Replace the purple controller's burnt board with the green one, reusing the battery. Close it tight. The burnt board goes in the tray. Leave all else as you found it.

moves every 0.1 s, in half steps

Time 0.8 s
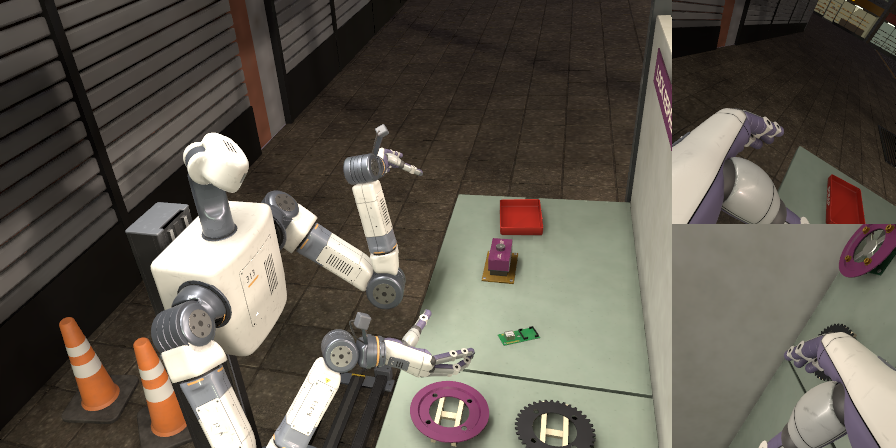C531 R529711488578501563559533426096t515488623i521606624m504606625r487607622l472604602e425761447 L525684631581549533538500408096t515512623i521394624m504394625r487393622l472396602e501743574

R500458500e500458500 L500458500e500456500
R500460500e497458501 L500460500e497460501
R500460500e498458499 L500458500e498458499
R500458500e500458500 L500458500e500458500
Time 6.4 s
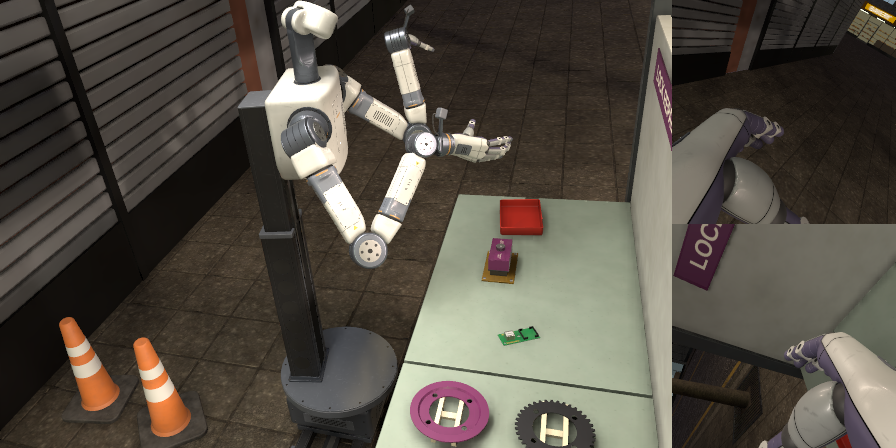C531 R586680657564502577573533440096t515488623i521606624m504606625r487607622l472604602e492729596 L554654796572549549556500417096t515512623i521394624m504394625r487393622l472396602e541711735

hold
hold
hold
Ri501500500r500489501l500498501
Ri502500500m501500500r500458494l502476507
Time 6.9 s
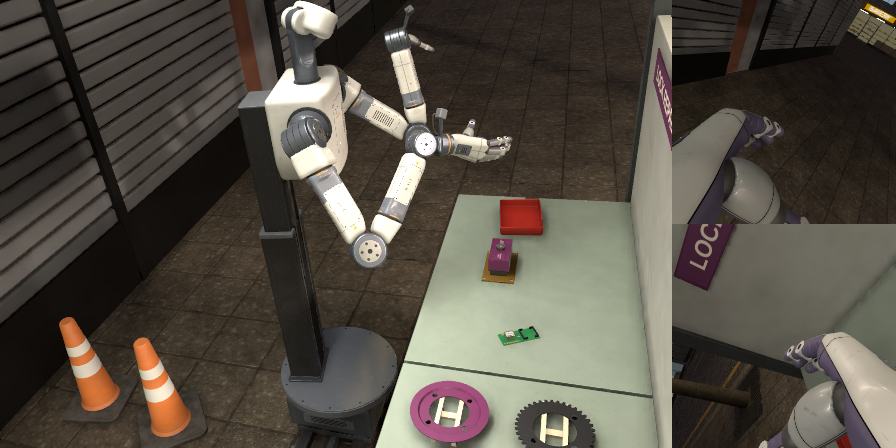C531 R586680657564501577573533440096t515488623i521606624m504606625r487604622l472604603e492729596 L554654796572549549556500417096t515512623i521394624m504394625r487393622l472396602e541711735

Ri502500500m502500500r502437467l506446496
Rm502500500r503449447l507439468
Rr502477457l505461455
Rl501489465
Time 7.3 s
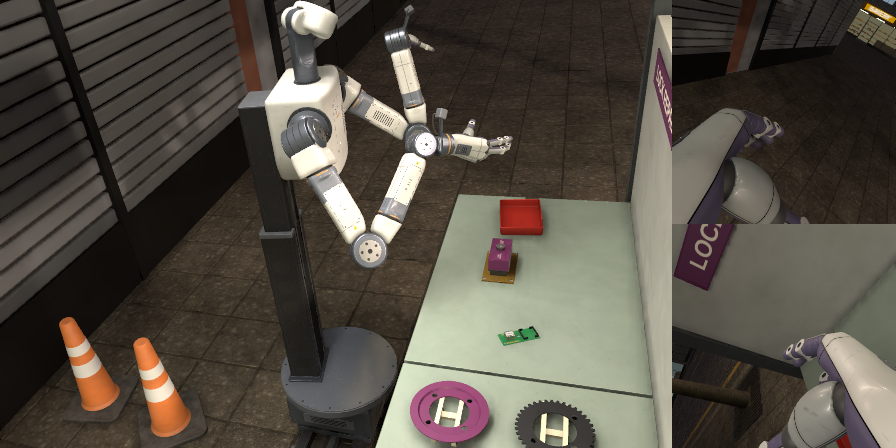C531 R586680657564501577573533440096t515488623i523606624m506606625r490540574l479538577e492729596 L554654796572549549556500417096t515512623i521394624m504394625r487393622l472396602e541711735

Rr500500496l500501484
Rr500500498l500501494
Rr500501495l501500497 Lm500502500
Rr500500498 Li498500500m500519499r500511501l500502501
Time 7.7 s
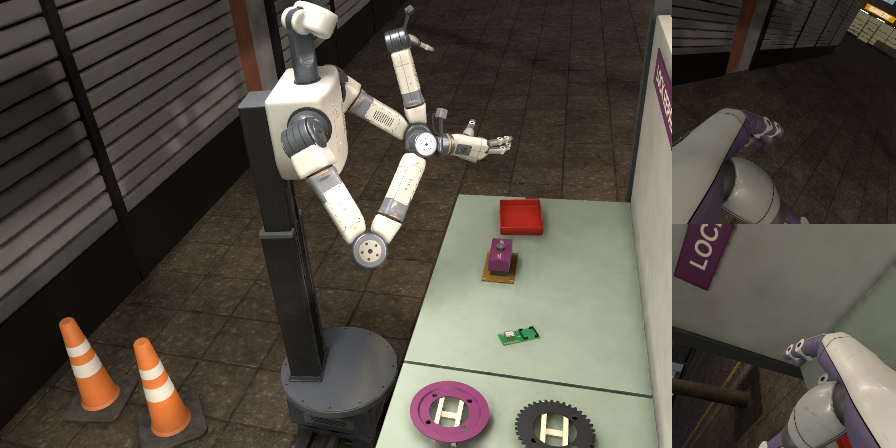C531 R586680657564501577573533440096t515488623i523606624m506606625r490540569l478539561e492729596 L554654796572549549556500417096t515512623i521394624m504394625r487393622l472396602e541711735

Rr500500498 Li496500500m500544485r500542494l502524507
Rr500500499 Li495500500m502555462r502563467l506554496
Lm502541456r503551448l507561468
Li498500500m502518469l505539455
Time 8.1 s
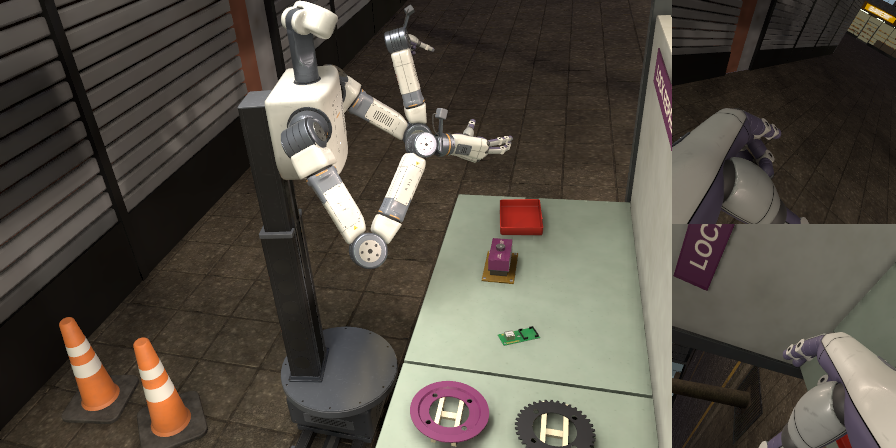C531 R586680657564501577573533440096t515488623i523606624m506606625r490540567l479539560e492729596 L554654796572549549556500417073t515512623i516395624m505452591r489457591l477450598e541711735

Ll501511465
Lm500501494l500499484
Lm500500495r500499495l500499494
L503498499l501500497
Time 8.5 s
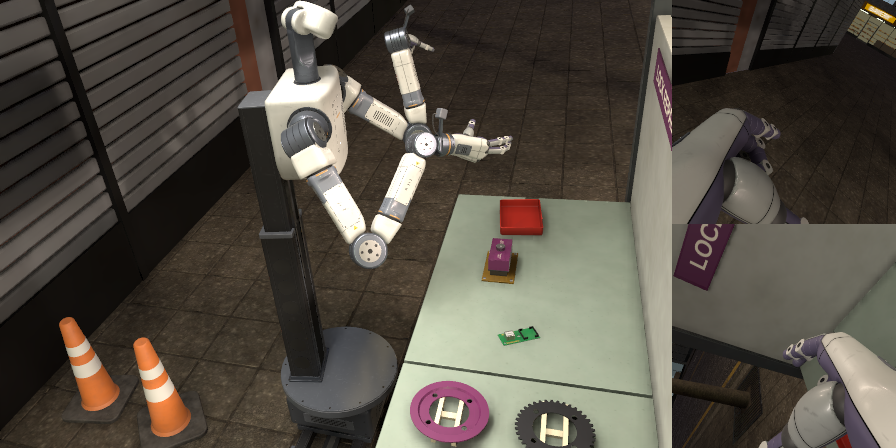C531 R586680657564501577573533440096t515488623i523606624m506606625r490540567l479539560e492729596 L554654796572549549556500417072t515512623i516395624m506457576r490460569l478461561e541711735

L508494498503504499500
L520486493508510498500e498504511
L534476485515516495500e496506519
L546466476518522492500e496508523
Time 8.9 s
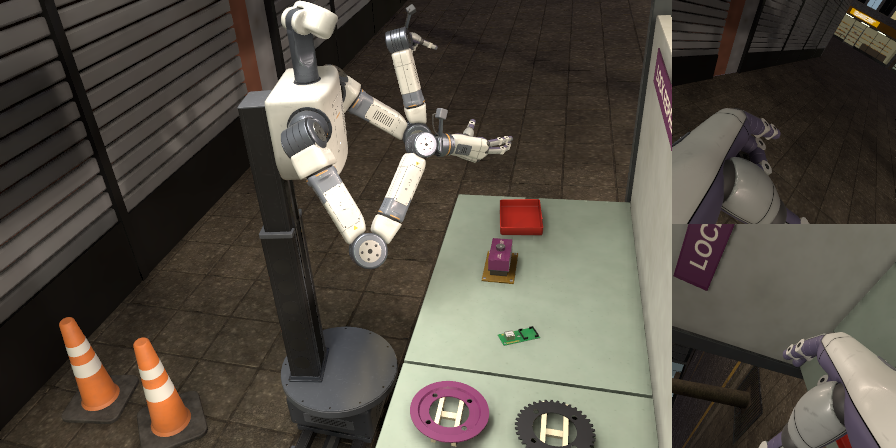C531 R586680657564501577573533440096t515488623i523606624m506606625r490540567l479539560e492729596 L558650794576545546550504414072t515512623i515394624m506457574r490460566l479461560e541712737

L559460467523530493500e497506526
L569456452526536492500e495508532
L578460437527542493500e492510537
L583464421528548496500e492510542
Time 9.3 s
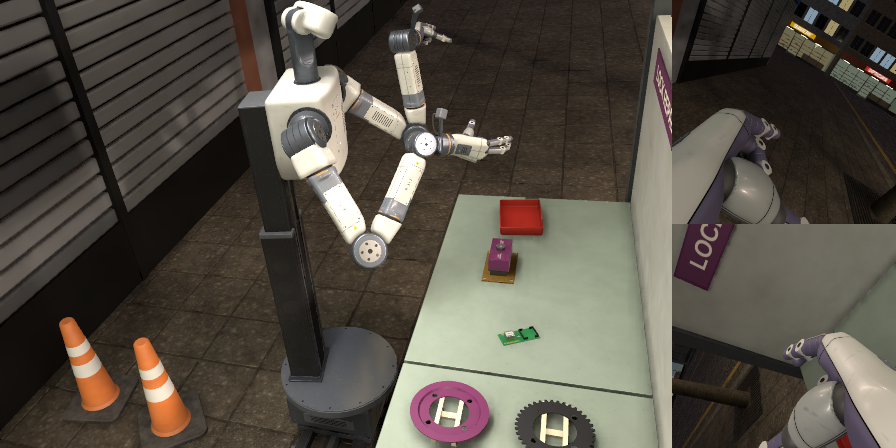C531 R586680657564501577573533440096t515488623i523606624m506606625r490540567l479539560e492729596 L573641784589533532527519406072t515512623i515394624m506457574r490460566l479461560e540713744

L584476403529554498500e490510545
L587490382530560501500e486510548
L592510359534566508500e484510547
L601540330542574520500e483510541
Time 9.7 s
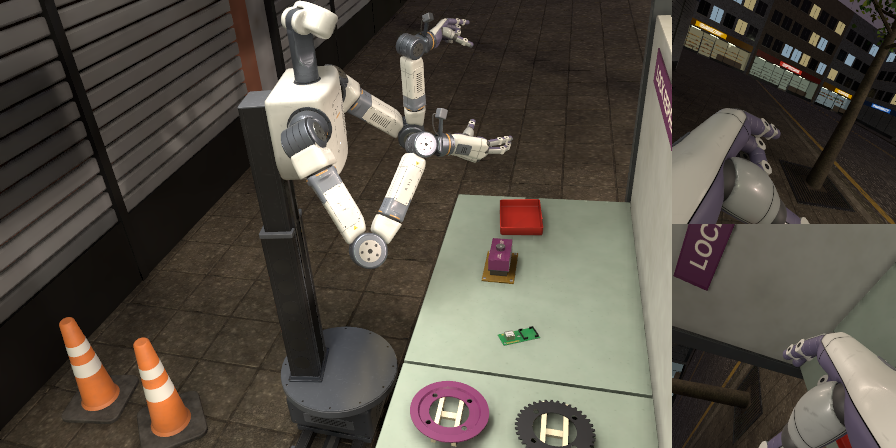C531 R586680657564501577573533440096t515488623i523606624m506606625r490540567l479539560e492729596 L593639758595532500487540409072t515512623i515394624m506457574r490460566l479461560e537715753

L606576302547580527500e482512536
L593614293547584530500e480514530
L565644297539582532500e478516529
L534664314529578533500e479512527
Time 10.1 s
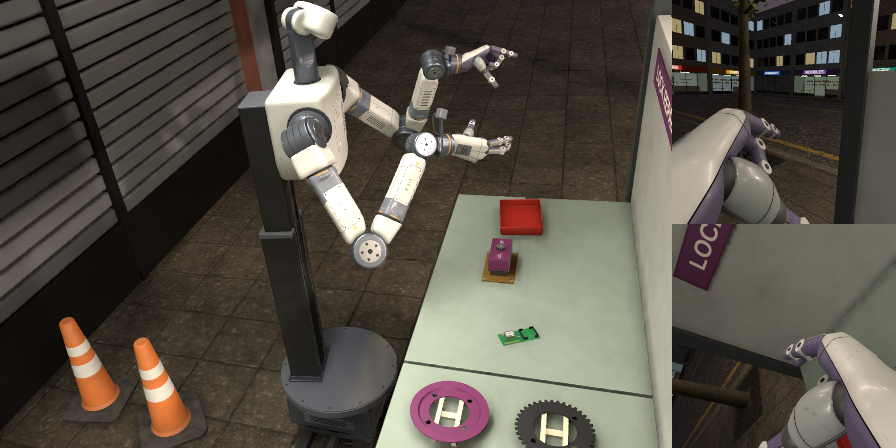C531 R586680657564502577573533440096t515488623i523606624m506606625r490540567l479539560e492729596 L611662714573557464433555450072t515512623i515394624m506457574r490460566l479461560e534717760

L507672337521572535500e479510527
L484672365514564536500e482510527
L469664390508556535500e483508525
L462648415504546533500e486504524
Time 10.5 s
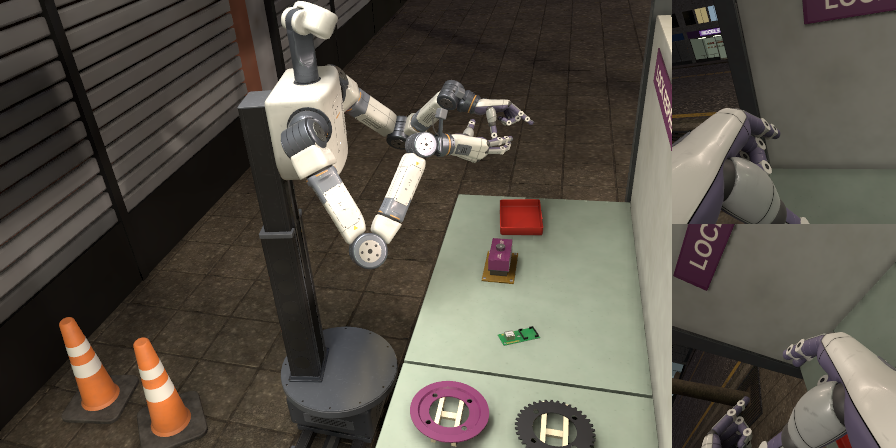C531 R586680657564501577573533440096t515488623i523606624m506606625r490540567l479539560e492729596 L608699683533577446407537495072t515512623i515394624m506457574r490460566l479461560e530720765

L463624441503536527500e490500522
L468602460503528523500e492500518
L473578475502522517500e495498516
L480554486501516510500e497498512
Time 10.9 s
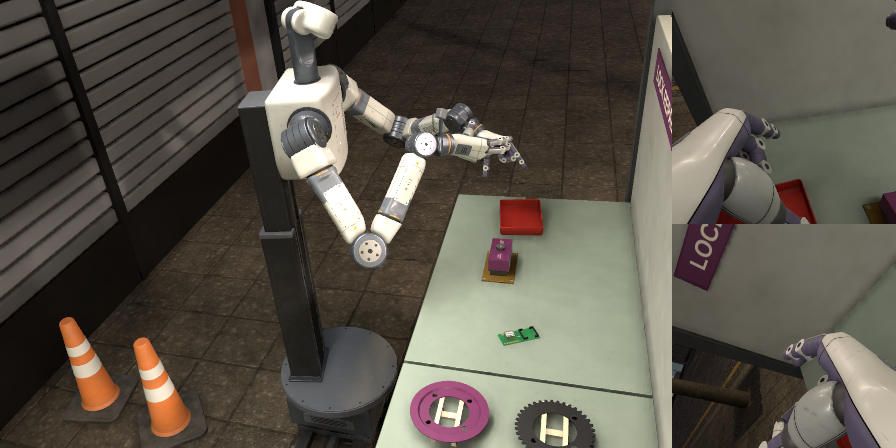C531 R586680657564501577573533440096t515488623i523606624m506606625r490540567l479539560e492729596 L600722673507582443403520516072t515512623i515394624m506457574r490460566l479461560e528720769

L488532493501508505500e499498506
L495514497
hold
hold
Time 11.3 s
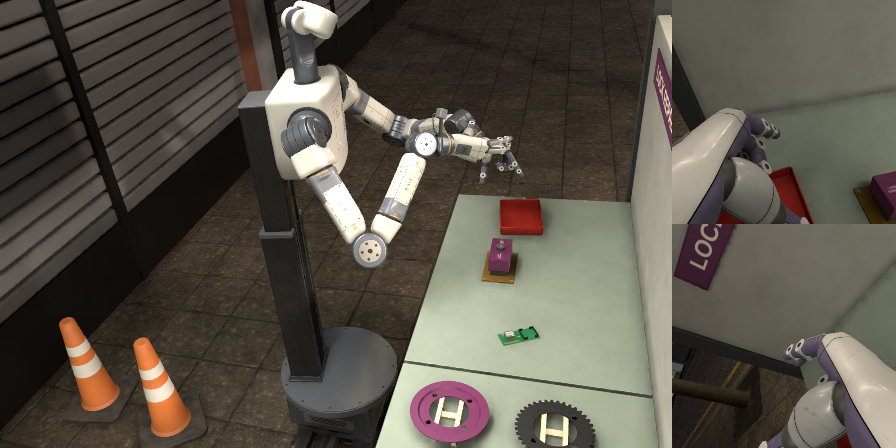C531 R586680657564501577573533440096t515488623i523606624m506606625r490540567l479539560e492729596 L598726673503582443404518520072t515512623i515394624m506457574r490460566l479461560e527720770

hold
hold
R499504506496498500500
R495508516486496501500e509490489
R490516524476492502500e515480479
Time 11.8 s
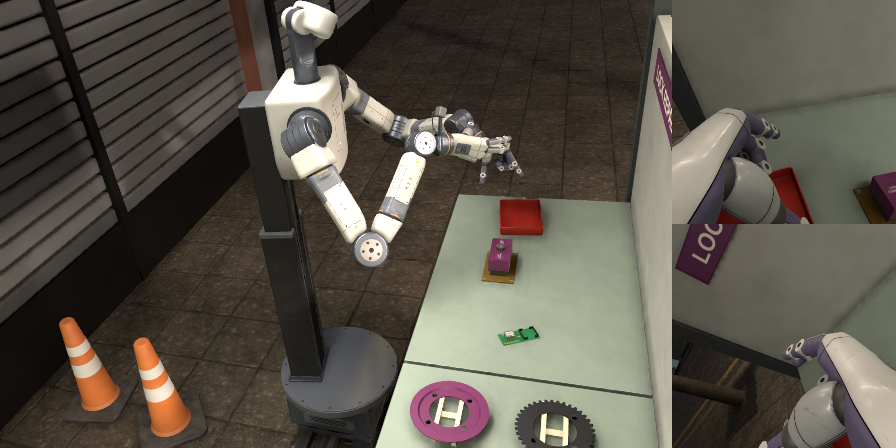C531 R585682659562507578574529439096t515488623i523606624m506606625r490540567l479539560e492728595 L598726673504582443404518520072t515512623i515394624m506457574r490460566l479461560e528720769

R485526533468490502500e518472469
R482538536459488504500e522466462
R478548529449488505500e524458459
R475560520441486505500e524450451
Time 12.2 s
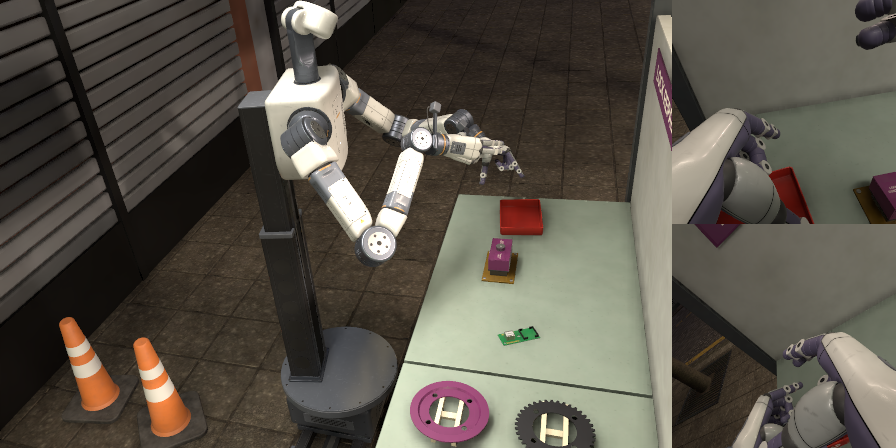C531 R581692666555534576578510439096t515488623i523606624m506606625r490540567l479539560e497721587 L598726673504582443404518520072t515512623i515394624m506457574r490460566l479461560e528720769

R471572506436486507500e521442448
R470580487432490509500e520438447
R469582466432492509500e513432445
R468582447431492511500e506430446
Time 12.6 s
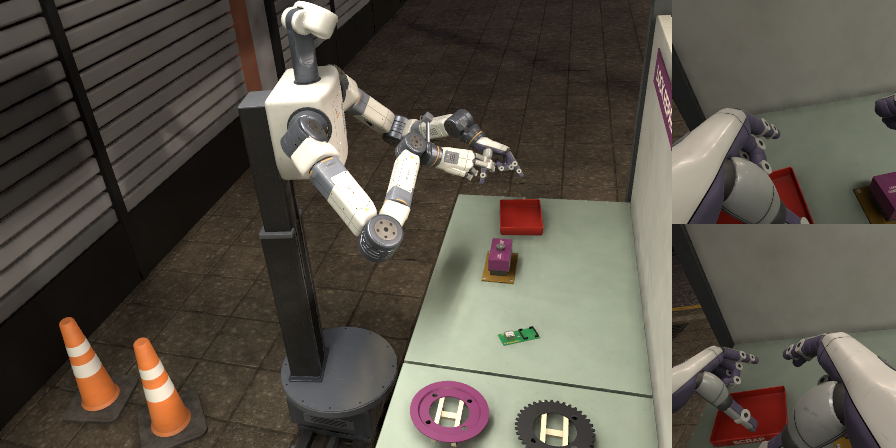C531 R574710660547571553583486446096t515488623i523606624m506606625r490540567l479539560e501708576 L598726673504582443404518520072t515512623i515394624m506457574r490460566l479461560e528720769

R470578429431496511500e501432450
R470570416435498513500e497434454
R469560410441500514500e493440461
R469548410446502513500e490446466
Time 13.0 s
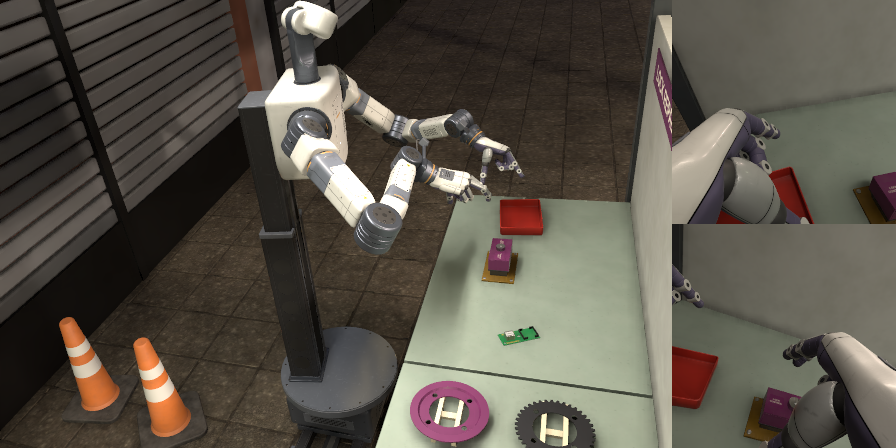C531 R567725641539591515585470458096t515488623i523606624m506606625r490540567l479539560e500694566 L598726673504582443404518520072t515512623i515394624m506457574r490460566l479461560e528720769

R470538416454504512500e490454473
R473528427463504511500e488462477
R479520441472504509500e489472482
R485512459480502507500e493480489
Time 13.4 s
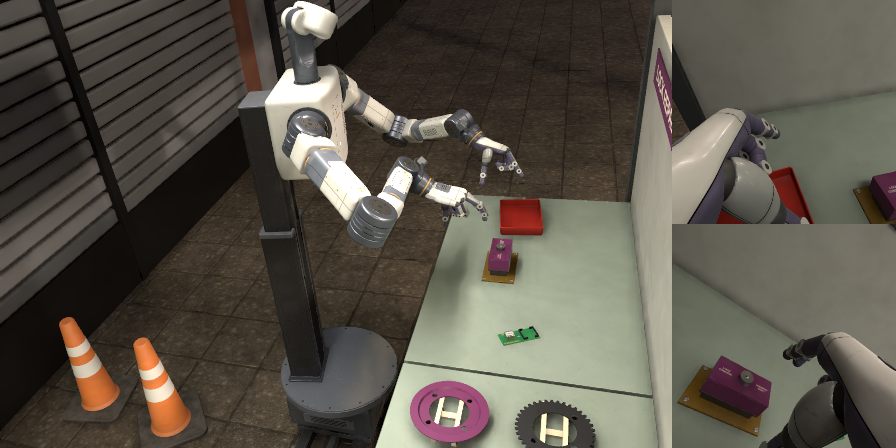C531 R561731625533594490587466464096t515488623i523606624m506606625r490540567l479539560e497685561 L598726673503582443404518520072t515512623i515394624m506457574r490460566l479461560e528720769

R492506479488502505500
hold
hold
R522508499506514506500t500502501i500497501m500498500
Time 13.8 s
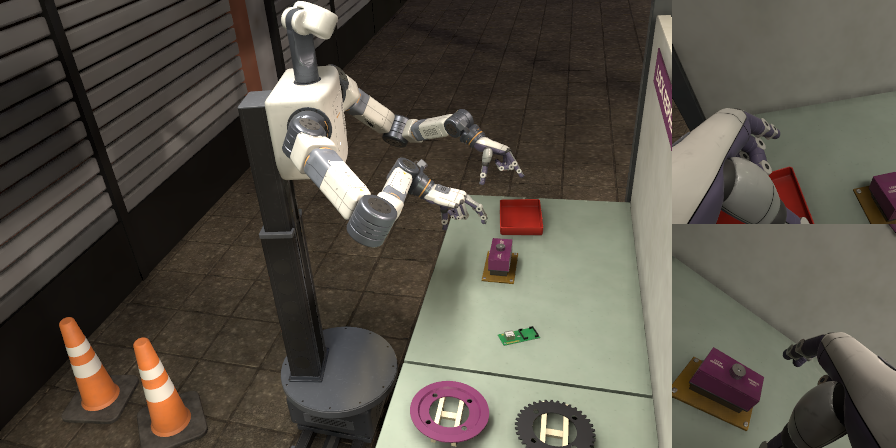C531 R561732623531594487587466463096t515488623i523605624m506606625r490540567l479539560e497684560 L598726673504582443404518520072t515512623i515394624m506457574r490460566l479461560e528720769

R540516498510528511500t500512501i500485501m500488500
R548520498514534513500t500511501
R548520498514534513500t500513501i501489500m500488500
R548520498511534513500t500512500i501490500m500488500e542512536
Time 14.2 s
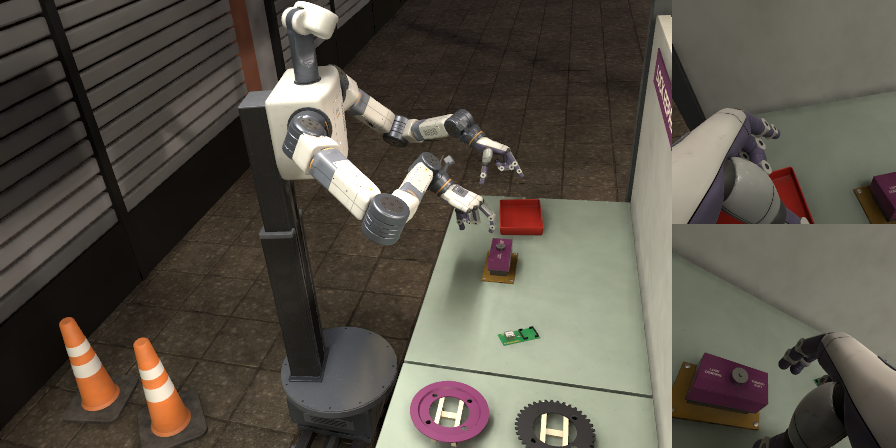C531 R571736623519598490577479440075t515502625i524590626m506593625r490540567l479539560e505688567 L598726673504582443404518520072t515512623i515394624m506457574r490460566l479461560e528720769

R546518497511534513500t500512500i500489500m500488500e542510539
R546518497512534512500t500511500i500489500m500488500e538512538 L500500500
R546520497512534512500t500511500i500488500m500488500
R546520497512534512500t500510500i500495500m500489500
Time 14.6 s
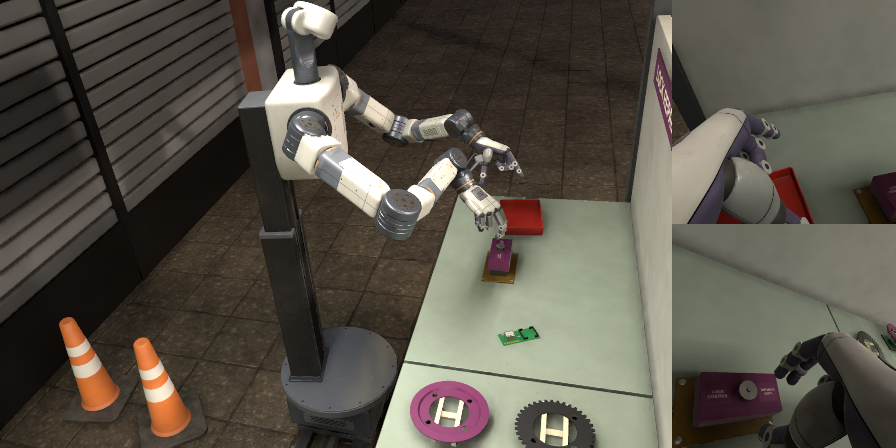C531 R580741622507600495560492421045t515516625i524575626m506577625r490540567l479539560e513691575 L598726673504582443404518520072t515512623i515394624m506457574r490460566l479461560e528720769

R542522495510532511500t500508500i500494500m500495500
R534526497508526510500t500502500m500496500
R524530498506518506500t500499500i500498500m500499500
R513538498503508502500t500507499i499496499m500495499r500500498l500500499
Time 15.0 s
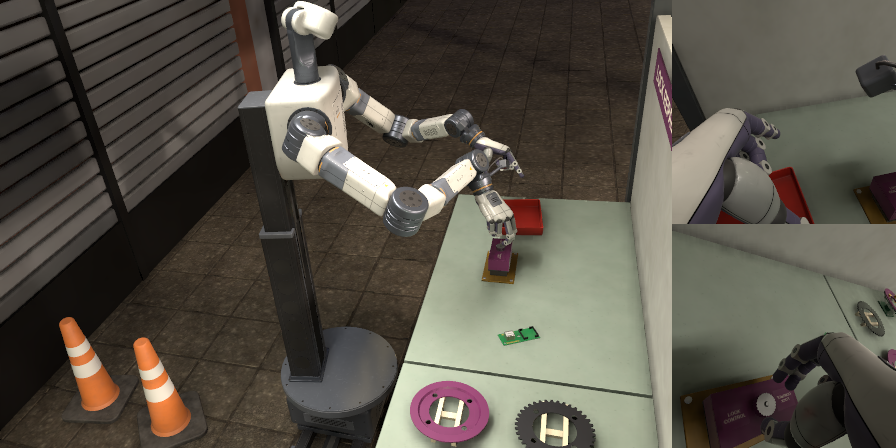C531 R587747622500600500546500411037t515520625i524571626m506572625r490540567l479539560e518694583 L598726673504582443404518520072t515512623i515394624m506457574r490460566l479461560e528720769

R503540499500502500500t500502500i500500499m500499500r500500499
R500526500
R500508500500500500500i500502500m500502500
Rl500500501
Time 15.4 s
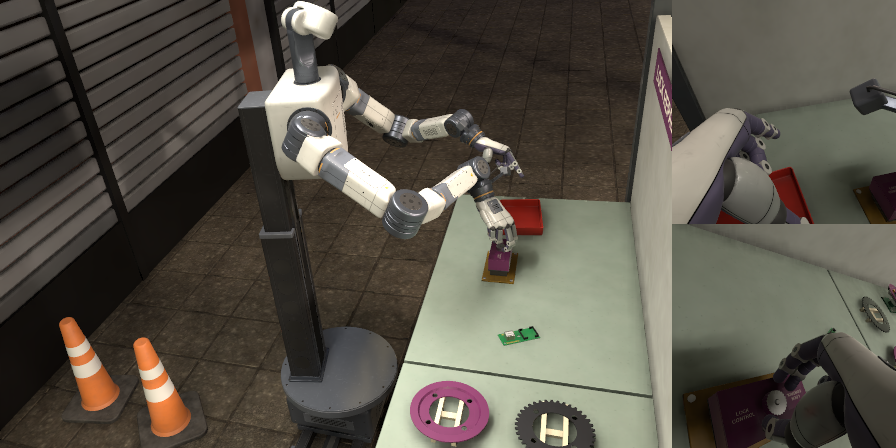C531 R587751622500600500546500411034t515522625i523571625m506571625r490540566l479539559e518696584 L598726673504582443404518520072t515512623i515394624m506457574r490460566l479461560e528720769

hold
Rt500502500i500498501m500498501
R498506499t500508498i500498500m500497499l500500499
R498510499t500502500m500498500l501500500
R498512499i500499500
